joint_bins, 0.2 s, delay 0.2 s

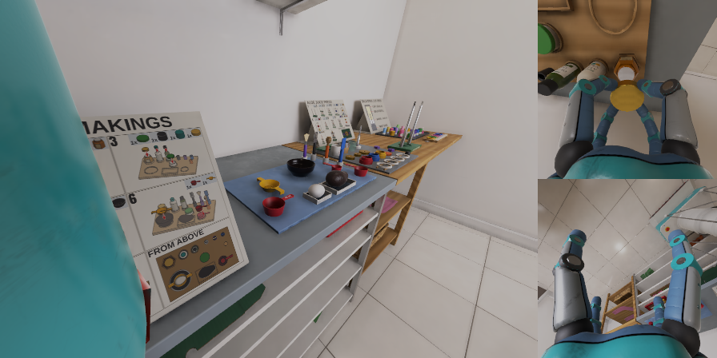R joints 88 88 -62 105 -70 103 130, 409 -389 353, 0 0 -100, 1 100 0, 126, tips 0 -73 123, 72 0 123, 0 72 123, -72 0 123. L joints 39 133 -125 80 -11 48 141, -58 769 165, 1 0 -100, -58 -82 -1, 39, tips 0 26 123, 26 0 122, 0 -26 122, -26 0 123. Torso joints 427. Base. Head 50 25. Camera 136 70 292, 58 69 -42, 76 -64 0

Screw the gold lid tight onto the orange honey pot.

128 128 128 128 128 128 128 255 128 128 128 128 128 128 128 128 128 128 128 128 135 116 115 125 137 120 123 49 128 128 127 128 128 128 128 128 128 128 128 128 128 128 128 128 128 128
